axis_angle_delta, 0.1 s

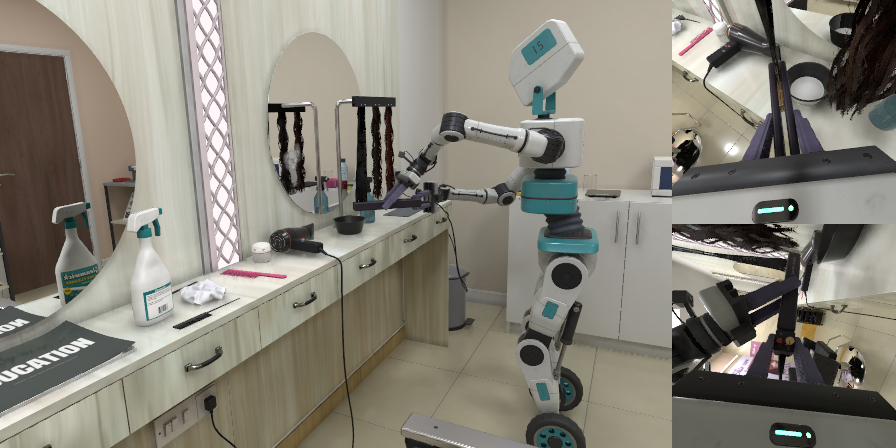R 525 134 995, 17 99 1, 1 1 -100, 34. L 632 212 993, 58 40 -71, 57 -82 0, 37. Base. Camera -15 2031 1332, 42 -88 -21, -91 -42 -5

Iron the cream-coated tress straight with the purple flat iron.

right position: 0.2 0.0 -1.3; rotation: 0.25 0.06 -0.97 1.1; gripper: 0.0
left position: -0.3 -0.1 -1.6; rotation: -0.48 0.84 -0.24 0.8; gripper: 2.7
